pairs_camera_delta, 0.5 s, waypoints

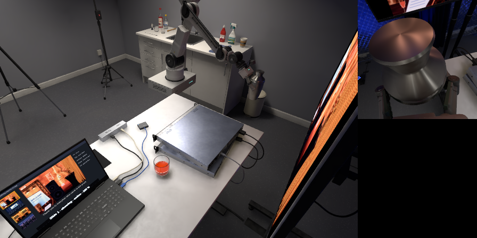R 530 -216 1381, 56 82 -10, -72 42 -56, 87. Base. Camera 927, 1 -79 -62

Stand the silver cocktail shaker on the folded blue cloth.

position x=+0 y=+0 z=+0 rotation rx=+0.0 ry=+0.0 rz=+0.0 grip=-10 | base forward=+0 left=+5 turn_left=+1.7
